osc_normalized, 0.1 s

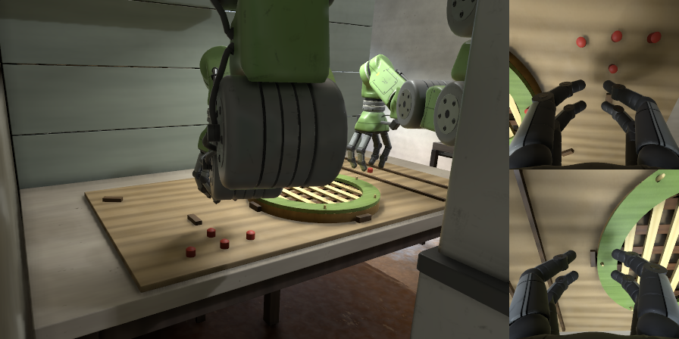R 502 -434 95, 0 0 -100, 0 100 0, 52, tips 18 -34 146, 18 34 147, -18 35 146, -18 -34 147. L 462 52 91, 1 -1 -100, 0 100 -1, 25, tips 19 20 147, 18 -21 147, -18 -20 147, -18 20 146. Base. Camera -240 411 350, 82 -51 -25, -52 -85 3

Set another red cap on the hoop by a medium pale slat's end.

[-0.024, -0.030, 0.000, 0.000, 0.000, 0.000, 0.18, 0.000, 0.000, 0.000, 0.000, 0.000, 0.000, 0.000, 0.000, 0.000, 0.000, 0.000, 0.000, -0.084, 0.129, 0.001, 0.000, 0.000, 0.000, 0.61, 0.000, 0.000, 0.000, 0.000, 0.000, 0.000, 0.000, 0.000, 0.000, 0.000, 0.000, 0.000, 0.000, 0.000, 0.000]
